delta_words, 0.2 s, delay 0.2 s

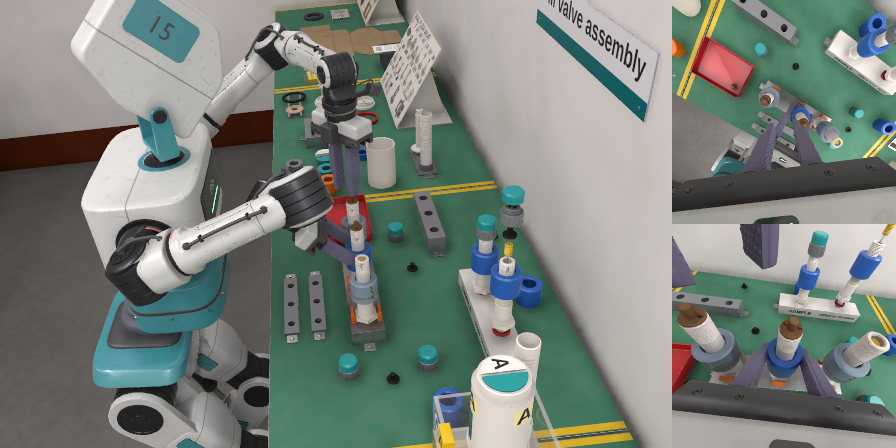R -15 868 1109, 74 67 2, 3 -1 -100, 56. L -38 712 1156, -1 100 0, 70 0 -72, 32. Base. Camera 994, -5 57 82, 100 8 0

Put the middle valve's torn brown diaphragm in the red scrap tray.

R right 0 tipaway 0 close 10 L right 14 down 37 near 47 cw 8 B500500500
